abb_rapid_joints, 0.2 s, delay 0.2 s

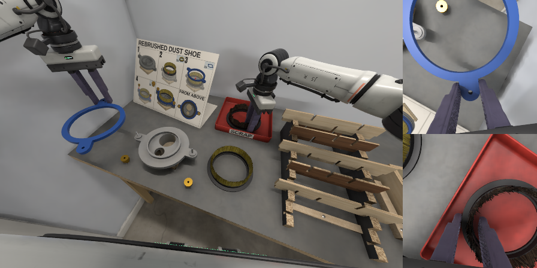R joints 90 25 -92 68 -89 88 -55, 571 -162 31, 0 0 -100, 99 15 0, 30. L joints 106 54 -95 73 -83 101 -143, 525 399 158, 0 0 -100, -30 95 0, 32. Torso joints 340. Base. Head 5 49. Camera 148 7 446, 65 6 -76, 9 -100 0
T_ROB_R: MoveAbsJ [89.6,24.9,-92.1,68.3,-89.4,87.6,-55.3], vmax, fine, tool0;
T_ROB_R: g_MoveTo 29.6;
T_ROB_L: MoveAbsJ [106.1,53.9,-94.6,73.4,-83.2,100.9,-142.9], vmax, fine, tool0;
T_ROB_L: g_MoveTo 31.5;
Set_torso [339.9];
Set_base [0.0,0.0,0.0];
Set_head [5.1,49.1];

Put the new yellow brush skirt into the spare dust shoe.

T_ROB_R: MoveAbsJ [93.3,26.2,-90.5,71.3,-87.4,91.8,-55.2], vmax, fine, tool0;
T_ROB_R: g_MoveTo 35.6;
T_ROB_L: MoveAbsJ [106.1,53.8,-94.6,73.2,-83.2,101.0,-142.9], vmax, fine, tool0;
T_ROB_L: g_MoveTo 0.0;
Set_head [5.0,49.1];
